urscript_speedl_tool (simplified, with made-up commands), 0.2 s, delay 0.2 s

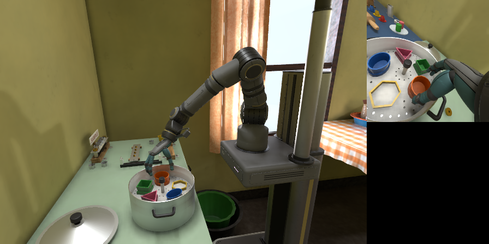R -97 380 656, 10 96 -25, -93 0 -38, 69, tips 13 -1 105, 18 80 105, 3 80 105. Base. Camera 493, -1 29 96, 100 4 0

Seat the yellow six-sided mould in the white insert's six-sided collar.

speedl(in_tool([-0.183, -0.051, -0.107, -0.13, 0.00, 0.41]), a=5)
rq_move(38)
set_thumb([0.000, 0.000, 0.000])
set_index([0.000, 0.000, 0.000])
set_middle([0.000, 0.000, 0.000])
set_base([0.000, 0.000, 0.00])
